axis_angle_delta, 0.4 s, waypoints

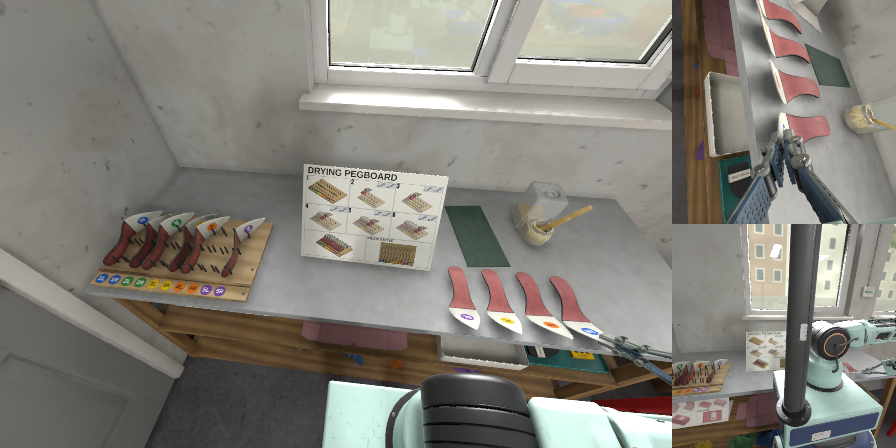R 296 -516 53, 69 41 -60, 65 3 76, 3. Base. Head 6 49. Camera -3 143 762, 66 7 -75, 10 -99 0

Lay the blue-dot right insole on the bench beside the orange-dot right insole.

position: 0.1 0.0 -0.1; rotation: -0.46 0.89 -0.02 0.4; gripper: 2.1
base: 0.0 0.0 0.0
head: -0.2 -0.1
